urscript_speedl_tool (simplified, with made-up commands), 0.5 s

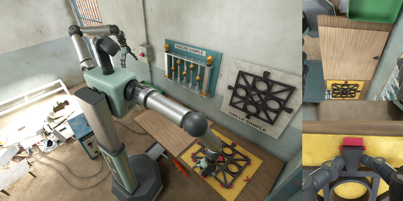R 259 1029 477, -2 100 1, -71 -2 71, 20, tips 0 -20 144, 23 78 145, 0 18 146, -23 78 145. L -246 570 1268, 17 98 -7, 74 -8 67, 126, tips 0 76 145, 23 -74 147, 0 -74 147, -23 -74 147. Base. Camera 1058, -6 63 78, 100 10 0

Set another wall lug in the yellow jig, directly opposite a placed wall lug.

right: speedl(in_tool([0.002, 0.000, 0.013, 0.00, 0.00, 0.00]), a=5)
right: rq_move(245)
right: set_thumb([0.000, 0.000, 0.000])
right: set_index([0.000, 0.000, 0.000])
right: set_middle([0.000, 0.000, 0.000])
right: set_ring([0.000, 0.000, 0.000])
left: speedl(in_tool([0.000, 0.000, 0.000, 0.00, 0.00, 0.00]), a=5)
left: rq_move(0)
left: set_thumb([0.000, 0.000, 0.000])
left: set_index([0.000, 0.000, 0.000])
left: set_middle([0.000, 0.000, 0.000])
left: set_ring([0.000, 0.000, 0.000])
set_base([0.000, 0.000, 0.000])
